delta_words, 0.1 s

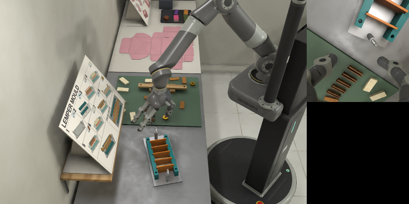R 7 1151 1137, -3 100 -2, -85 -3 -53, 77, tips 0 -52 176, 30 124 157, 0 49 178, -30 124 157. Base. Camera 1269, -1 68 74, 100 2 0

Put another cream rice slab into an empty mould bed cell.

R left 35 down 2 away 52 ccw 10 open 1t500500500i500499501m500500500r500500501 B500500500
